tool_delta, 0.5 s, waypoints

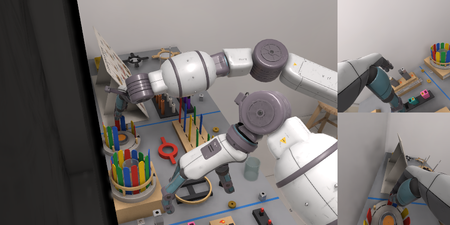R -201 870 1129, -34 94 1, -5 -3 100, 0, tips 22 48 154, 26 64 155, 9 56 78. L 65 645 543, 0 100 0, 96 0 27, 119, tips 22 14 152, 30 -130 154, 6 -130 154. Base. Camera 975, 0 61 79, 100 1 0

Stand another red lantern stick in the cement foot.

R499501506t500499500i500501500m500499501 L500500500 B500500500
